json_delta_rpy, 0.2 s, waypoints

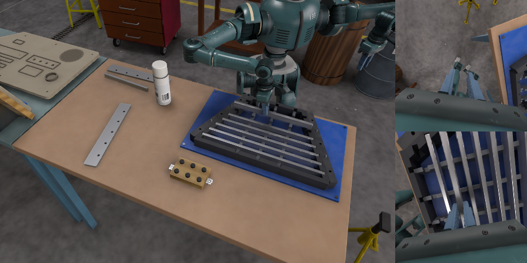R 419 -215 105, 12 16 -98, 82 -57 0, 12. L 325 246 209, 0 0 -100, 38 -92 -1, 28. Base. Camera 1193 -654 936, -65 12 -75, 18 98 0

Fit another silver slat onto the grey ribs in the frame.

{"right": {"position": {"x": -1.7, "y": 7.3, "z": -10.0}, "rotation": {"roll": 0.5, "pitch": -0.1, "yaw": 0.5}, "grip": 0.00}, "left": {"position": {"x": -0.1, "y": -0.3, "z": 0.2}}, "base": {"forward": 0.1, "left": -0.1, "turn_left": 0.0}}
